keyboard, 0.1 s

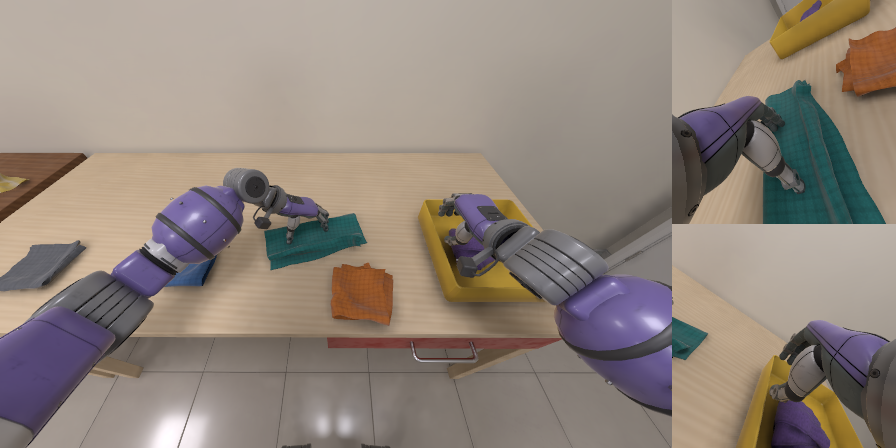R 242 363 324, -1 89 45, 0 -45 89, 44, tips 15 17 124, 21 76 125, 4 76 125, -12 77 122. L -78 476 396, 1 100 0, -89 1 -46, 90, tips 15 6 125, 21 -99 126, 4 -98 125, -12 -100 122. Base. Head 0 48. Camera 1292, 0 74 67, 100 0 0

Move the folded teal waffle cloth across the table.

R> x1 L> a7 s5 q2
